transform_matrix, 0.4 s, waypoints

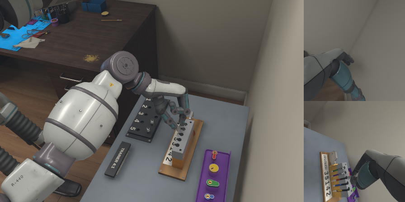R 771 -5 1000, 34 -29 -89, 79 61 10, 0, tips 21 43 152, 25 69 154, 9 55 79. L 613 531 1297, 78 -26 -57, -23 -96 14, 119, tips 21 13 152, 30 -130 154, 6 -130 154. Camera 884 -542 1642, -24 67 -71, 96 28 -6
right matrix: -0.514 0.787 0.341 0.771 0.738 0.609 -0.292 -0.005 -0.438 0.101 -0.893 1.000; gripper: 0.000; thumb: 0.021 0.043 0.152; index: 0.025 0.069 0.154; middle: 0.009 0.055 0.079
left matrix: 0.586 -0.227 0.778 0.613 -0.021 -0.964 -0.265 0.531 0.810 0.139 -0.570 1.297; gripper: 0.119; thumb: 0.021 0.013 0.152; index: 0.030 -0.130 0.154; middle: 0.006 -0.130 0.154

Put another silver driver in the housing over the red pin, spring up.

right matrix: -0.513 0.787 0.344 0.780 0.738 0.609 -0.292 -0.007 -0.439 0.104 -0.892 0.990; gripper: 0.001; thumb: 0.022 0.051 0.150; index: 0.025 0.063 0.152
left matrix: 0.586 -0.227 0.778 0.613 -0.021 -0.964 -0.265 0.532 0.810 0.139 -0.570 1.297
